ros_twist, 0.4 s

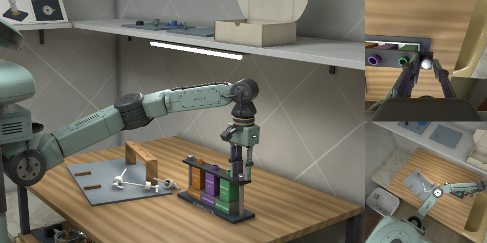R 771 -334 153, 0 0 -100, 8 -100 0, 32. Base. Camera -290 -1495 704, 57 79 -24, 81 -59 0

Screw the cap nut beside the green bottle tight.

twist: {linear: {x: -0.001, y: 0.000, z: 0.000}, angular: {x: 0.00, y: 0.00, z: 1.42}}
gripper: {position: 0.014}
cmd_vel: {linear: {x: 0.000, y: 0.000}, angular: {z: 0.000}}
